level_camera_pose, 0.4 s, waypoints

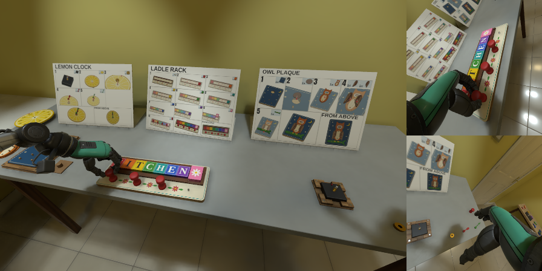R 474 224 183, 0 100 -1, 84 1 54, 96, tips 15 -12 123, 21 106 124, 4 106 125, -13 107 122, -28 104 102. L -328 436 354, -4 100 1, -83 -3 -56, 18, tips 16 -31 124, 23 -65 124, 6 -63 124, -10 -42 56, -22 -42 51. Base. Head 11 32. Camera 494, -2 63 77, 100 3 0
R619556296500600499584501554096t500500500i500500500m500500500r500500500l500500500 L418609339496600501417497444018t500500500i500500500m500500500r500500500l500500500 B500500500 E500500

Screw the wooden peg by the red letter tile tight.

L419609338497600502403496525004t501478492i499511497m500509496l501500500
